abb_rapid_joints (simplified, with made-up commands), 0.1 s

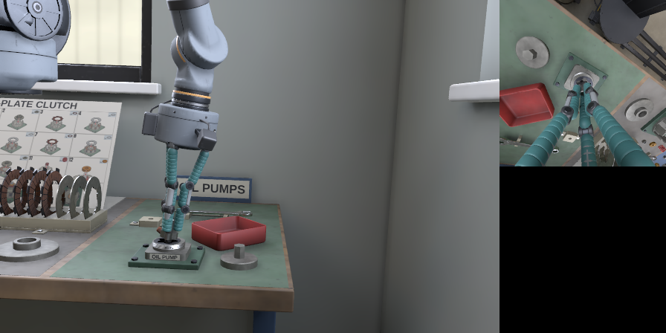R joints 45 -17 39 115 5 35 -123, 472 -233 925, 0 14 -99, -96 29 4, 9. Torso joints 835. Base. Camera -308 -371 1129, 99 1 -13, 1 -100 4
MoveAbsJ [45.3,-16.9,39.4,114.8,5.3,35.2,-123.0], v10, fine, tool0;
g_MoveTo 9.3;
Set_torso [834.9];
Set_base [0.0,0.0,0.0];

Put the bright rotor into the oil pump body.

MoveAbsJ [45.6,-17.2,39.7,114.7,5.7,35.2,-124.4], v20, fine, tool0;
g_MoveTo 0.5;
Set_base [0.0,0.1,0.0];
